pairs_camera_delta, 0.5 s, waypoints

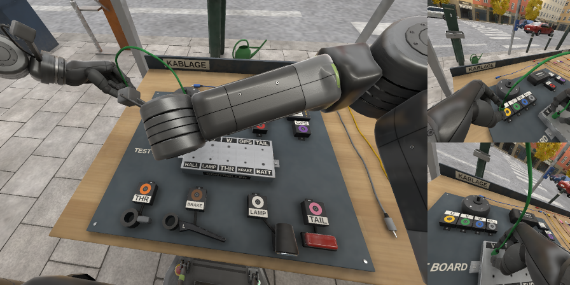R -46 -11 437, -17 47 87, 49 -72 49, 8, tips 15 30 124, 15 64 126, 6 43 67, -10 42 60, -22 40 54. L -226 -126 449, 65 60 47, -33 78 -54, 0, tips 14 -36 125, 16 -59 126, 7 -44 66, -10 -42 59, -22 -41 53. Base. Camera 419, -2 -57 -82

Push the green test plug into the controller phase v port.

R: position x=+17 y=-10 z=-29 grip=+2 thumb thumb_x=+0 thumb_y=-1 thumb_z=+1 index index_x=+0 index_y=+1 index_z=+0 middle middle_x=+0 middle_y=+1 middle_z=+5 ring ring_x=+0 ring_y=-1 ring_z=+5 little little_x=+1 little_y=+0 little_z=+6 | L: position x=+47 y=-1 z=+0 rotation rx=+0.3 ry=-4.3 rz=-4.2 grip=-1 thumb thumb_x=+2 thumb_y=-10 thumb_z=-3 index index_x=+1 index_y=+10 index_z=-3 middle middle_x=+0 middle_y=+0 middle_z=-1 ring ring_x=+0 ring_y=+0 ring_z=+0 little little_x=+1 little_y=+0 little_z=-1 | base forward=+0 left=+0 turn_left=+0.0
